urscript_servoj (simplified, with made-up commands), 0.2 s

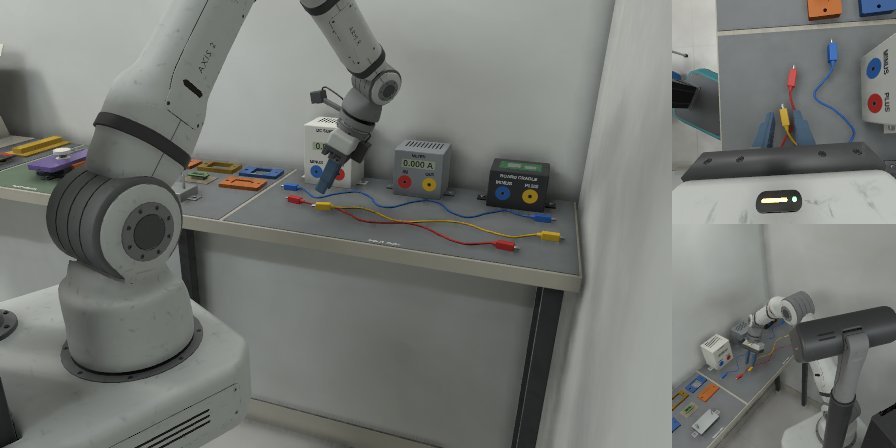R joints -11 32 101 28 59 -126, 541 183 53, -22 37 -90, 87 49 -1, 26. Torso joints 412. Base. Camera -165 -600 399, 63 67 -38, 73 -68 1
servoj([-0.1884, 0.5532, 1.7706, 0.4872, 1.0305, -2.1939])
rq_move(195)
set_torso([0.412])
set_base([0.000, 0.000, 0.0000])

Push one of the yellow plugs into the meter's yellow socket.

servoj([-0.1914, 0.5917, 1.7540, 0.4698, 1.0361, -2.2634])
set_base([0.000, 0.000, 0.0001])
